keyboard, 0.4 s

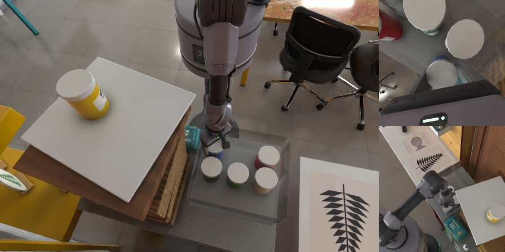R 43 856 376, 0 100 0, -82 0 -57, 80. Camera 1841, -6 87 48, 100 7 0

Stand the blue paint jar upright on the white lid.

> d1 r21 x10
